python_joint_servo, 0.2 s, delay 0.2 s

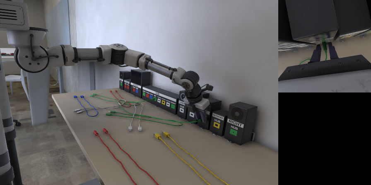R joints -4 94 108 70 -70 -63 -74, 902 -302 56, 51 0 -86, 0 -100 0, 25. Torso joints 622. Base. Camera 211 -796 380, 53 81 -25, 84 -54 4
arm.servo_j([-0.076, 1.645, 1.888, 1.216, -1.228, -1.103, -1.297])
arm.gripper.move(0.025)
torso.move(0.622)
base.move(0.000, 0.000, 0.000)

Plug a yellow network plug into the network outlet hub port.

arm.servo_j([-0.104, 1.691, 1.865, 1.311, -1.224, -1.161, -1.361])
